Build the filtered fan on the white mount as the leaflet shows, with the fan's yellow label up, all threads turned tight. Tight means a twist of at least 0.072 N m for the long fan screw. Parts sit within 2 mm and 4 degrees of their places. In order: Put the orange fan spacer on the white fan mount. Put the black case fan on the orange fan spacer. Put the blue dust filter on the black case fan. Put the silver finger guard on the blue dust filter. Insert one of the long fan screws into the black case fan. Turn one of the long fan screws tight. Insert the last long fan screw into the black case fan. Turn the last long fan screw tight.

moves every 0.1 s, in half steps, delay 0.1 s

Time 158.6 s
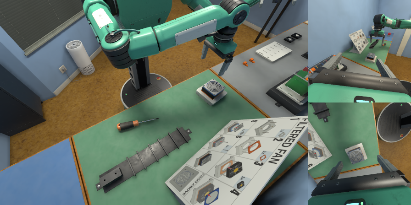C556 R560607369500600500458500591110e471570352 L639575435457517411415524546110e612632522

done
